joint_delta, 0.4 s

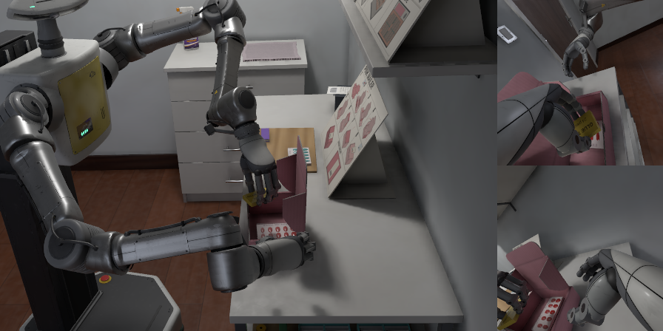R joints 43 45 -11 67 107 -72 10, 739 -300 926, -24 85 -47, 96 28 0, 64, tips 12 11 134, 25 91 135, 6 91 135, -11 91 132. L joints 107 30 -110 103 61 -31 71, 636 -120 923, -1 1 -100, -70 72 2, 40, tips 14 -22 134, 25 -77 135, 7 -78 135, -11 -77 131. Torso joints 654. Base. Camera 950 -1261 1659, -24 84 -48, 97 25 -5

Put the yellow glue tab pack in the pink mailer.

R499500500501500500500501t500499500i500501500m500500500r500500500 L431443479375483550461485t500482496i499510498m500506498r500502500 B500500500
